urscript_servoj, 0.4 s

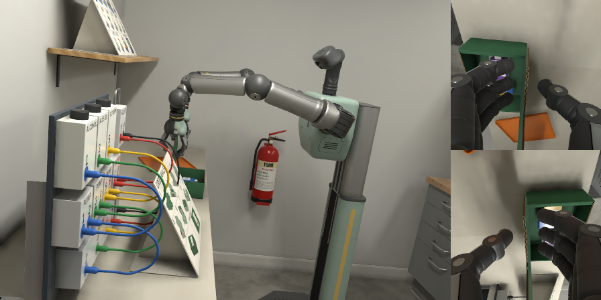R joints 111 11 -129 50 -65 46 -47, 707 -156 1059, 2 20 -98, -100 -1 -2, 29, tips 0 -25 145, 23 22 147, 0 22 146, -23 21 147. L joints 109 8 -129 45 -69 47 -48, 708 139 1056, 0 -19 -98, 100 1 0, 28, tips 0 23 145, 23 -22 146, 0 -22 146, -23 -22 147. Torso joints 762. Base. Camera 612 1803 1451, -7 -98 -21, -99 4 13
servoj([1.9394, 0.1999, -2.2527, 0.8774, -1.1431, 0.7952, -0.8259]) # right
rq_move(196) # right
set_thumb([0.000, -0.025, 0.145]) # right
set_index([0.023, 0.022, 0.147]) # right
set_middle([0.000, 0.022, 0.146]) # right
set_ring([-0.023, 0.021, 0.147]) # right
servoj([1.9090, 0.1339, -2.2460, 0.7880, -1.1971, 0.8215, -0.8373]) # left
rq_move(199) # left
set_thumb([0.000, 0.023, 0.145]) # left
set_index([0.023, -0.022, 0.146]) # left
set_middle([0.000, -0.022, 0.146]) # left
set_ring([-0.023, -0.022, 0.147]) # left
set_torso([0.762])
set_base([0.000, 0.000, 0.0000])

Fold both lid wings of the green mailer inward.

servoj([1.8863, 0.2103, -2.2235, 0.8978, -1.1066, 0.7314, -0.7965]) # right
rq_move(219) # right
set_thumb([0.000, -0.018, 0.145]) # right
set_index([0.023, 0.014, 0.147]) # right
set_middle([0.000, 0.016, 0.146]) # right
set_ring([-0.023, 0.013, 0.147]) # right
servoj([1.8564, 0.1374, -2.2220, 0.7990, -1.1578, 0.7675, -0.8191]) # left
rq_move(228) # left
set_thumb([0.000, 0.016, 0.145]) # left
set_index([0.023, -0.014, 0.146]) # left
set_middle([0.000, -0.014, 0.146]) # left
set_ring([-0.023, -0.014, 0.147]) # left
set_base([0.000, 0.000, 0.0003])
